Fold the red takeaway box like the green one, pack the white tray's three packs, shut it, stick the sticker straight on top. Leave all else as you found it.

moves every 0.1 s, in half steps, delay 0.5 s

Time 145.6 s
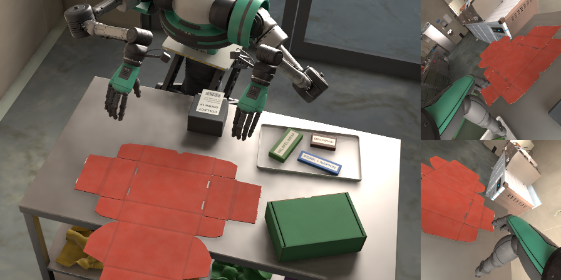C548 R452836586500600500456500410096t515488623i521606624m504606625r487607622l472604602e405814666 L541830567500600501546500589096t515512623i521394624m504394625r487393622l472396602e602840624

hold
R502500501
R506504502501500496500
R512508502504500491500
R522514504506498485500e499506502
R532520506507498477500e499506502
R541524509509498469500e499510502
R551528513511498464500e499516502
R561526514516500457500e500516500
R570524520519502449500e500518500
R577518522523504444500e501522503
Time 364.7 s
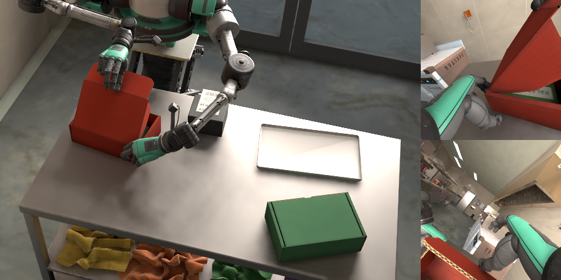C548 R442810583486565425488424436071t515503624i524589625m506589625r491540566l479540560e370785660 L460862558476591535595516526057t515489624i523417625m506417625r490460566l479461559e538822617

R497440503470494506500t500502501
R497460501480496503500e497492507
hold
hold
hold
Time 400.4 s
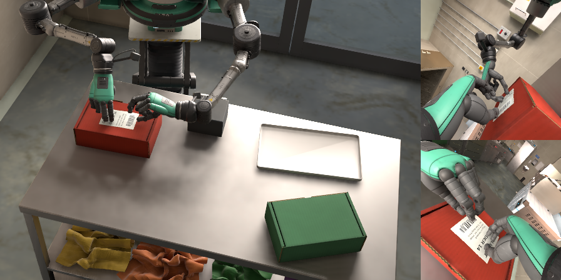C548 R435851591501600498502498400017t515534622i524569625m506564624r490540562l479539556e367814669 L457844587421561495560576477026t515474624i523433625m506433625r490460566l479461559e547819652

R504510501t501498500 L524510494
R506510500t501498500 L505516498
L501516498
R513508500 L501512498
R524508498t501500500i501501501
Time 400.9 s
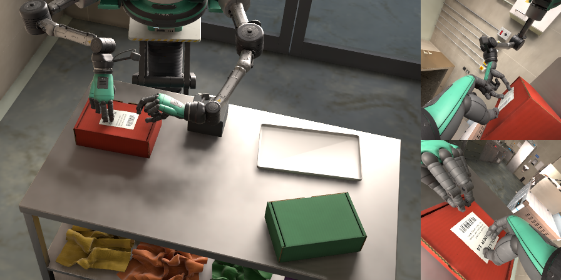C548 R435850591500600498501498400026t514526624i523568625m506567625r490540566l479539559e367814669 L467844585421561494560576477026t515474624i523433625m506433625r490460566l479461559e550819653

R534508496t500501500i501502501m501500501 L500506500t501503500
R537508492i502503501 Lt501504501
R536508494 Lt501505501
R536508494i502504501 Lt502506501
R534508494i501505501
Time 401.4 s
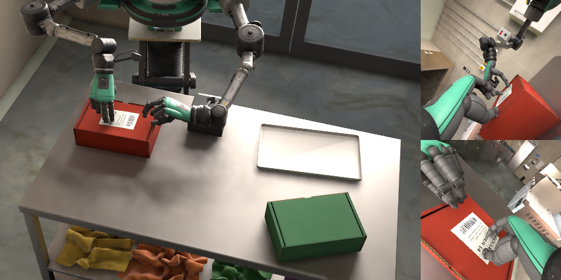C548 R437850591500600499501499400028t515524624i523566625m506569625r490540566l479539560e369814667 L469846584421561494560576477023t514471624i523433625m506433625r490460566l479461559e550820653

R535508492e527496480 Lt502507501
R537510492m500501500e526494482
R537510492i501505500m499502500 Lt503508501
R529510496 Lt503508502
R516508497 Lt503508502
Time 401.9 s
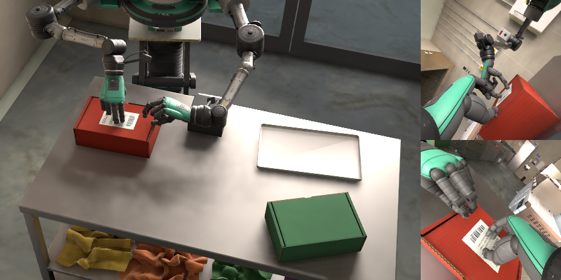C548 R445850590500600499501499400027t515525624i524566625m507567625r490540566l479539560e375815662 L469846584421561494560576477023t514471624i523433625m506433625r490460566l479461559e550820653

R506508500i500504501m500501501
Lt503509501
Ri500503501
R492492504m501501501 L504492500t504510501
R475464510 L512464502
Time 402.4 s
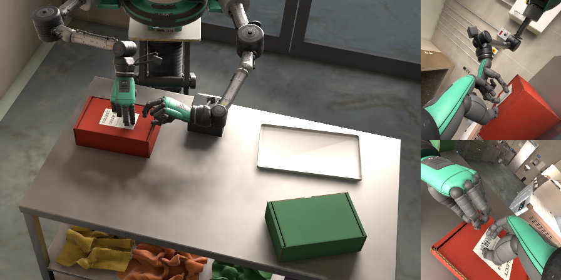C548 R453850588500600499501499400028t515525624i524569625m506568625r490540566l479539560e380814658 L469846584421561494560576477024t514472624i523433625m506433625r490460566l479461559e550820653

R453444519t500494500i500506500m501507500 L526442510t503515501i500494500m500494500
R432444532t500488500i500509500m500511500 L540438524t499512500i500488500m500489500e559460520
R418460542t500484500i500513499m500515499 L551446536t498510499i500484500m500484500
R414466542 L554452537t497506499i500487500m500487500
R415466539e438486562 L543462527
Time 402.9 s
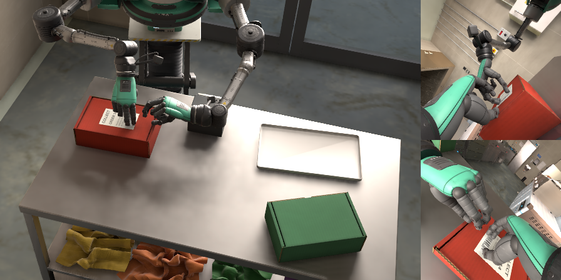C548 R451848589500600500502500400030t515525624i524572626m506569626r490540566l479539560e379813659 L470844584421561495561576477031t517479625i523433625m506433625r490460566l479461559e551819654

R415468539 L521482512
R413468538
R413470538 L497502501
R433476531
R466486517
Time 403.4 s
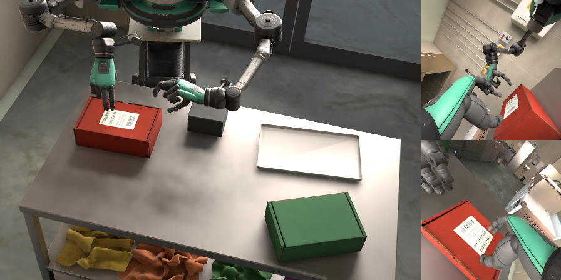C548 R432837598500600499502499400061t515509624i524585625m507585625r490540566l479539560e364810672 L481831591421561494561576477061t515492624i524416625m506416625r490460566l479461559e567811660

hold
hold
hold
hold
L499498502
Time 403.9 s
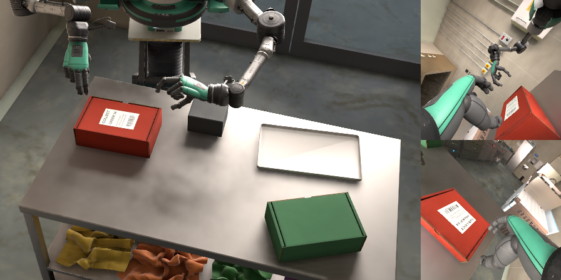C548 R414830606500600500502500400062t515509624i524586625m507586625r490540566l479539560e354808686 L482830592421561495560576477062t515492624i524415625m506415625r490460566l479461559e567811661

hold
L501498503
hold
L500498500
hold
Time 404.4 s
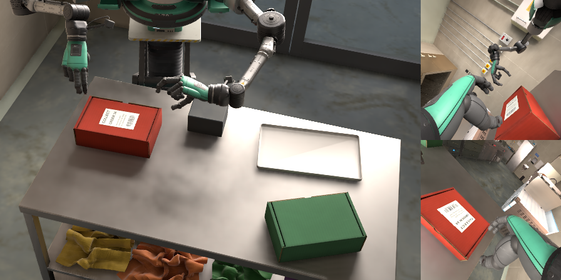C548 R414830606500600500502500400062t515509624i524586625m507586625r490540566l479539560e354808686 L482830592421561495560576477062t515492624i524415625m506415625r490460566l479461559e567811661

hold
hold
hold
hold
hold
hold
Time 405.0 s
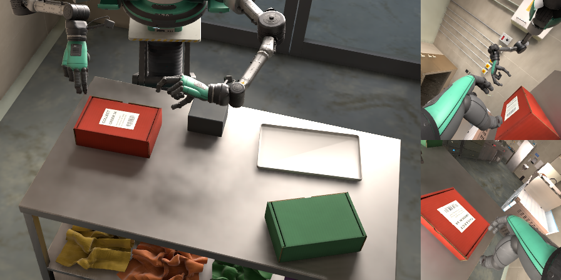C548 R414830606500600500502500400062t515509624i524586625m507586625r490540566l479539560e354808686 L482830592421561495560576477062t515492624i524415625m506415625r490460566l479461559e567811661

hold
hold
hold
hold
hold
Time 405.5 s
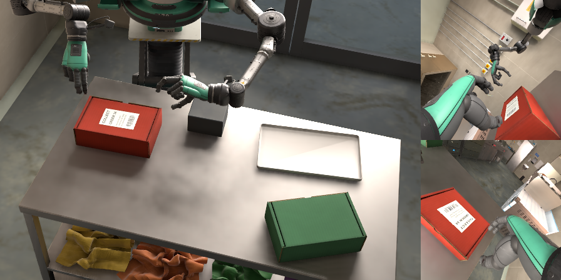C548 R414830606500600500502500400062t515509624i524586625m507586625r490540566l479539560e354808686 L482830592421561495560576477062t515492624i524415625m506415625r490460566l479461559e567811661

done
